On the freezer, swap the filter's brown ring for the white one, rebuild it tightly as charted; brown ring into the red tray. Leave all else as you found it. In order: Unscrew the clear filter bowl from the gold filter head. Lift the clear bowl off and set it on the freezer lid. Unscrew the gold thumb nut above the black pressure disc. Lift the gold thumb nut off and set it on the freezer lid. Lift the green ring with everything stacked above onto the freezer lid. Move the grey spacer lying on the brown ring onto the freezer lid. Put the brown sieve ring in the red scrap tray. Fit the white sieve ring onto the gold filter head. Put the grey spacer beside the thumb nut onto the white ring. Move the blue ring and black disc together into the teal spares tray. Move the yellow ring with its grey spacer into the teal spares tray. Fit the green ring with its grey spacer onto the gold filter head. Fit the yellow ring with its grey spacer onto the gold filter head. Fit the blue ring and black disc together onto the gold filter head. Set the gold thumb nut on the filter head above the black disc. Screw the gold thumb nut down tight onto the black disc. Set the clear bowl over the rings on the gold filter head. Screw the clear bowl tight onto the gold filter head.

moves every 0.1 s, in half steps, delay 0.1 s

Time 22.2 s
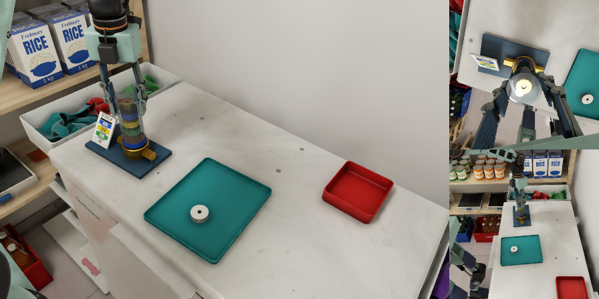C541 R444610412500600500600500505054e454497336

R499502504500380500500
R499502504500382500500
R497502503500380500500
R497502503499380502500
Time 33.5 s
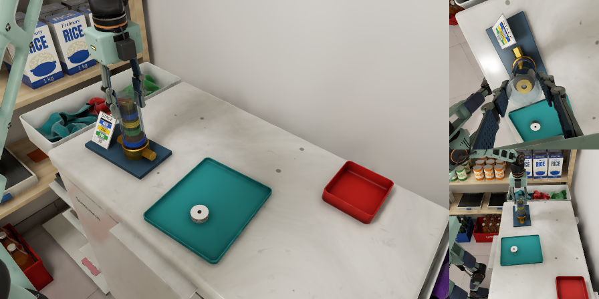C541 R444609412501600500559500581054e461499336

R499500502498382501500
R498500499498382501500
R498500499498382501500e542524506
R498502499496382499500
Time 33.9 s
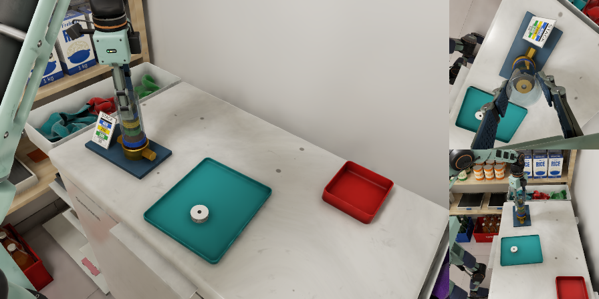C541 R444609412501600500476500597054e468502335

R498500499496390499500
R500496500498432499500
R502490499500474500500
hold
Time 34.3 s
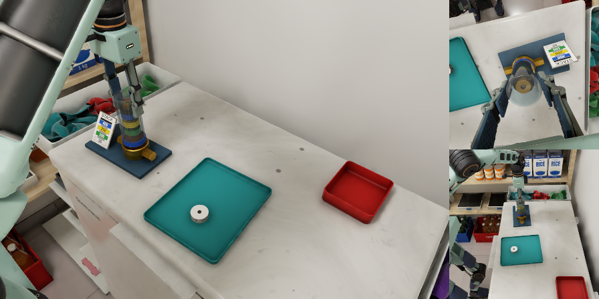C541 R444609413501600500417501556054e474506336

hold
hold
R498486499
R499470498498508499500
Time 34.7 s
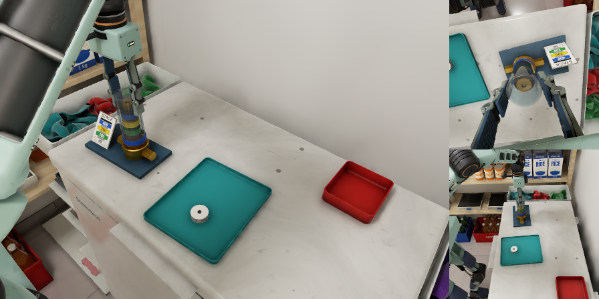C541 R444608412501600500416501554054e475506336

R500448500500538500500
R500430500500572500500
R498422499500588500500
R498422499500592500500
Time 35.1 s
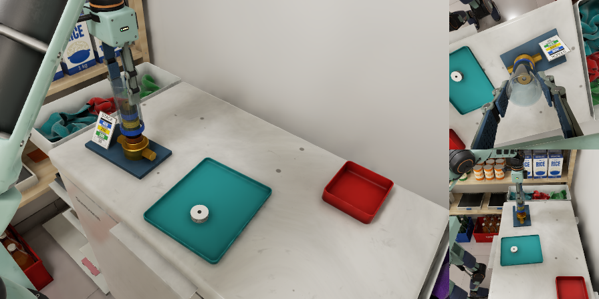C541 R444598412500600499434501575054e471501333

R500422500500594500500
R501426504501594498500
R503432528501598498500
R505442555500606500500
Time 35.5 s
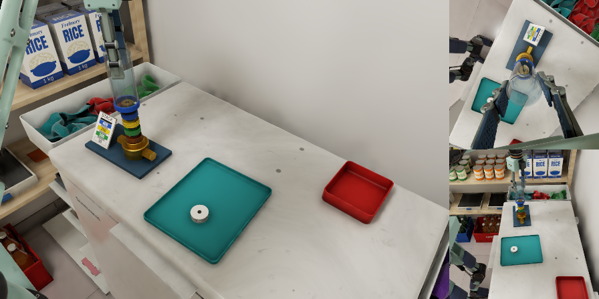C541 R444581413501600499497501600054e463494328

R507480579500606500500
R508518590502606499500
R507550585502608499500
R507570572502606499500
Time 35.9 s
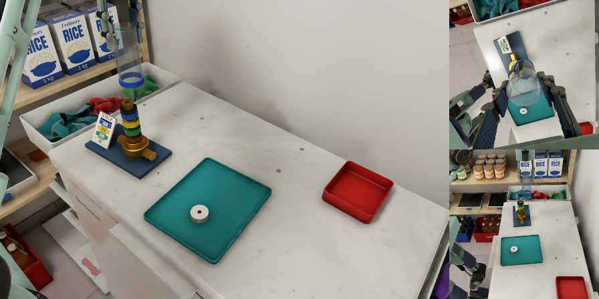C541 R446575428500600499570501572054e457503341

R506586560502608499500
R505594549502608499500e490556545
R502596536502608499500e493548533
R503602528502608499500
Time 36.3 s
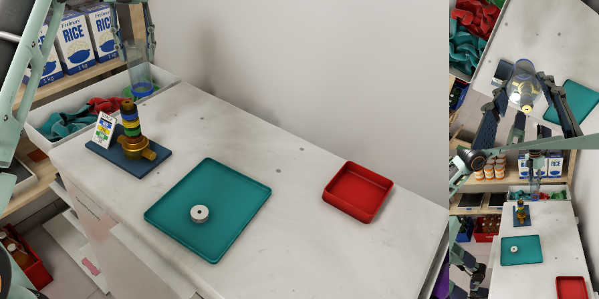C541 R447592441501600498600499500054e452517354

R503602519502606499500
R501600511502602499500
R501584504502576501500
R499562502502546501500
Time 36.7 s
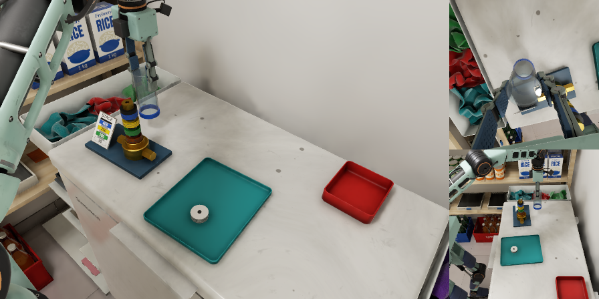C541 R447614445501600499570498429054e450526360

R500540500500522500500
R500522500
R500510500
hold
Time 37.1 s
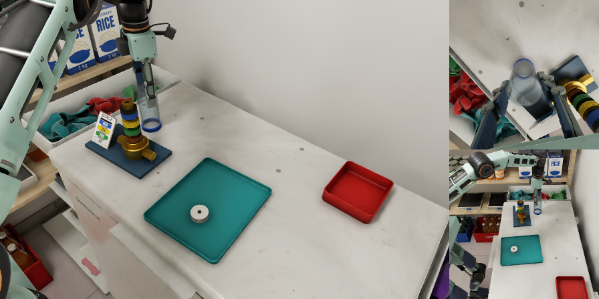C541 R447624446501600499553499415055e449529362

R500504500
hold
R500500500500500500500
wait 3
R500500500500500500513
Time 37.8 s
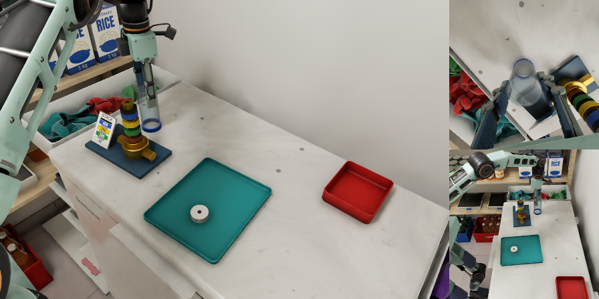C541 R447624446500600499553499415054e449529362

hold
hold
hold
hold
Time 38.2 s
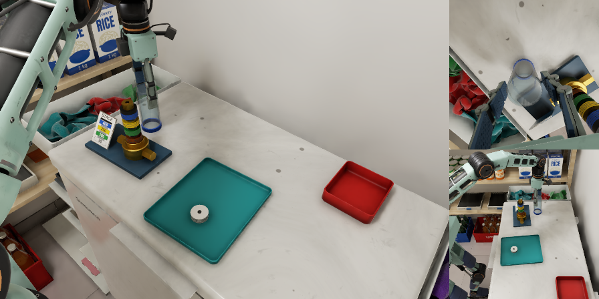C541 R447624446500600499553499415068e449529362

R500492500
R500480500500498500500
R500456500
R501434498500502500472
R498424491501532498500
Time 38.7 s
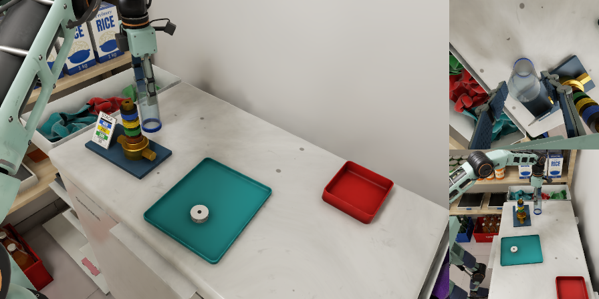C541 R447619446500600499553499415068e449527361

R497428481501568498500
R495436465500586500500
R495444451500590500500
R496454441500592500500
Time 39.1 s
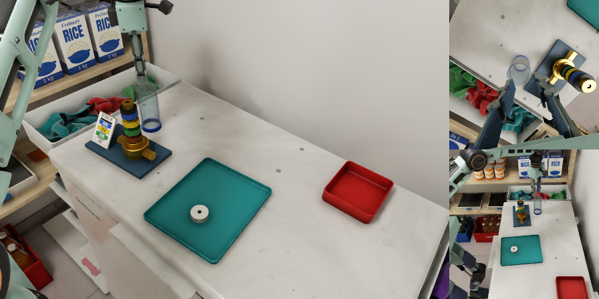C541 R447604442501600500515499401040e447517355

R496462434500592500500
R495470430500592500500
R493476428498592499500
R493490428498590499500
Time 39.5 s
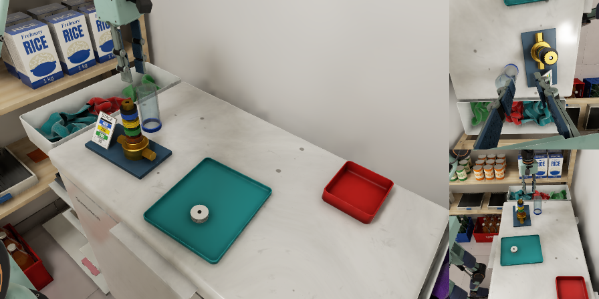C541 R446595428500600500448500415040e442501343

R495506428498590499500
R496530449500570500500
R498550477500542500500
R500554494498520499500
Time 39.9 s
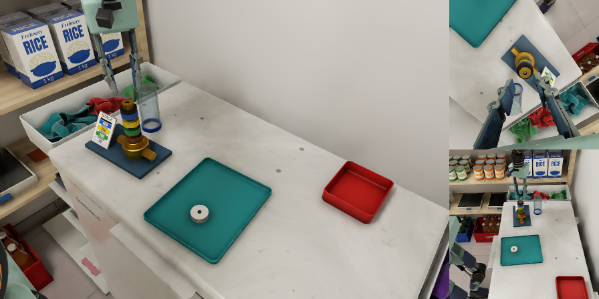C541 R445596413501600500408501460040e437493332

R500540500
R498524499
R498516499500500500474
R500508500
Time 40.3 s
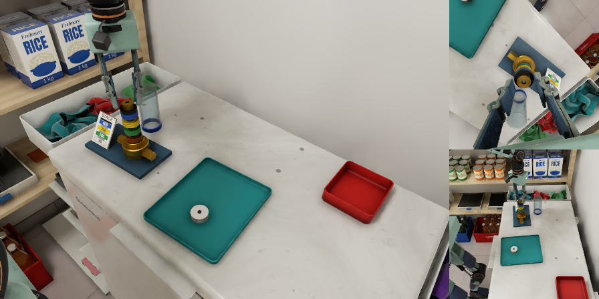C541 R444605413501600499405500469040e437495335

hold
hold
hold
hold
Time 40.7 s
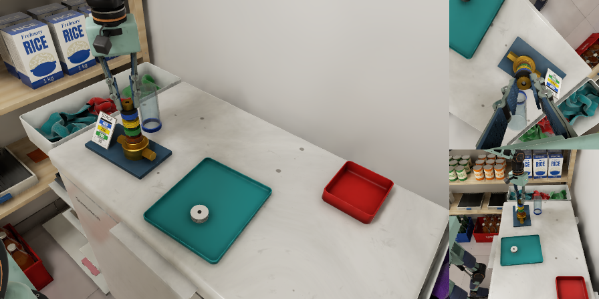C541 R444606413501600499405501469025e437495335

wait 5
R498498499
hold
hold
R498498499500450500500
R498496499500400500500
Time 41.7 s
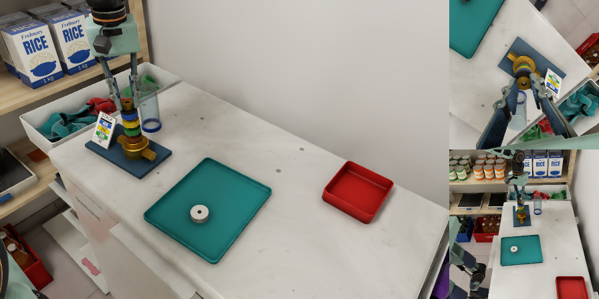C541 R444606413501600499406501466025e437495335

R500496500499378502500
R500496500498378501500e537500500
R500496500498380501500
R500496500499380502500
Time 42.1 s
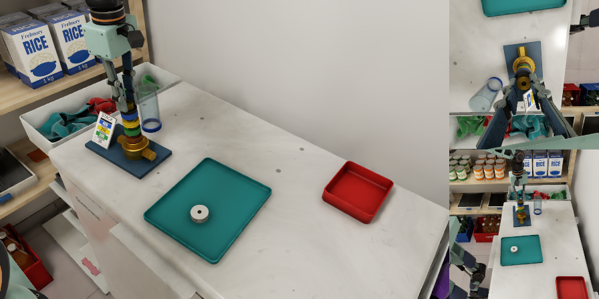C541 R444606412501600499468500405023e442495335

R500496500499380502500
R502496501498380501500
R501496502498380501500
R501496502498382501500
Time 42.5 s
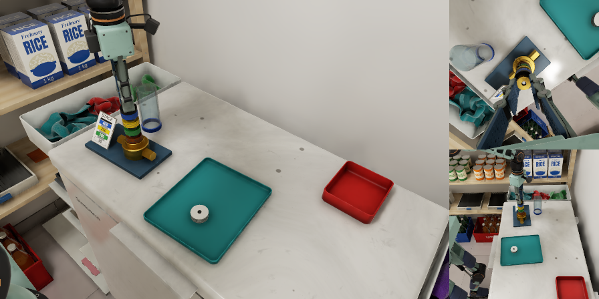C541 R444606412501600500553499415023e449495334

R499496502498378499500
R499496502500378500500
R499496502500380500500e537510502
R499496504498380499500
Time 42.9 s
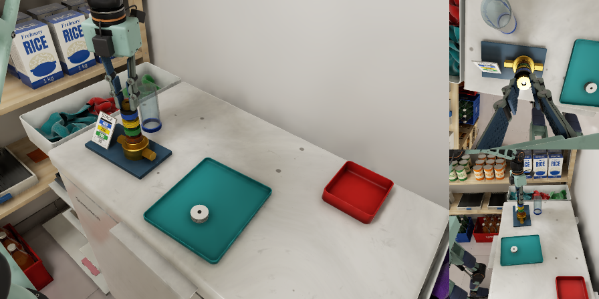C541 R444606412501600500599499489023e455496334

R499496504498378501500
R499498504499378502500
R498498501499380502500
R498498501499380502500
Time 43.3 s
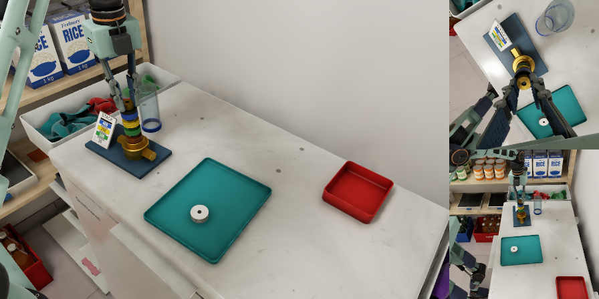C541 R444606412501600499570500571023e462499335

R498498501498378501500
R498498501498378501500e540524505
R498498501498380501500
R498498499498380501500
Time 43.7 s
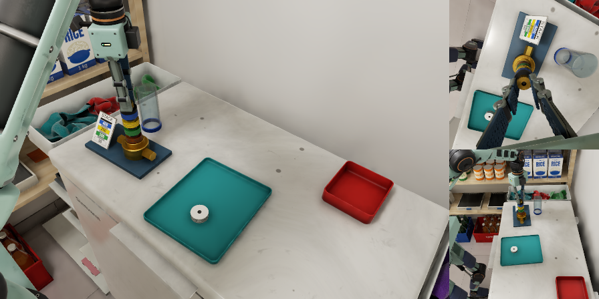C541 R444606412502600500488500599023e470502335

R496498499498380501500
R496498499496388501500
R498498499496428501500
R499498498
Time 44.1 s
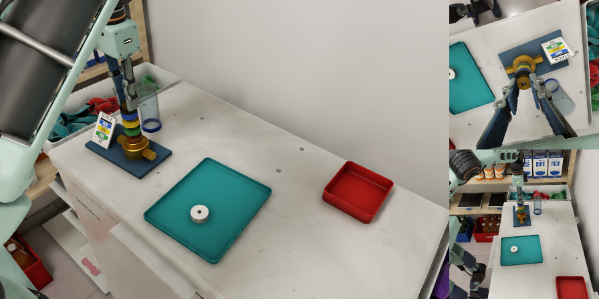C541 R444606412501600500419501558023e477507336

hold
hold
R499498498500500500513
hold
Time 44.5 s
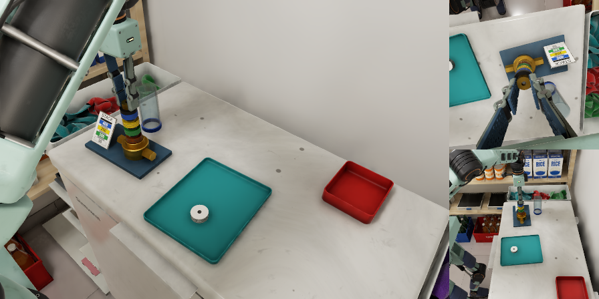C541 R444606412501600500416501554023e478508336

hold
hold
R500502500498526499500
R500500500500574500500e485490500
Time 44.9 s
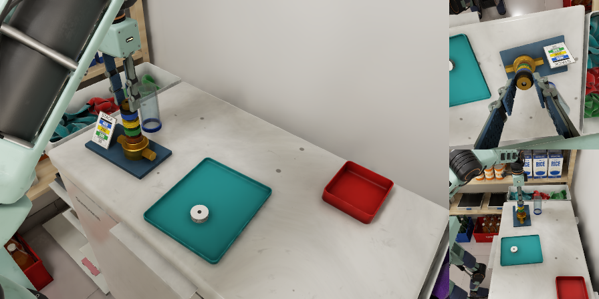C541 R444606412501600500417501556036e478507336

R500500500502606501500
R500500500502616501500
R500498500500616500500
R499498502500618500500
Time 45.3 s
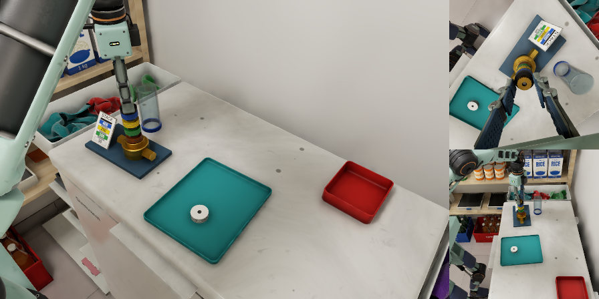C541 R444606412500600500479501598036e473504335

R500500500501618498500
R500500500502620499500
R500500500502618499500
R500500500500618500500
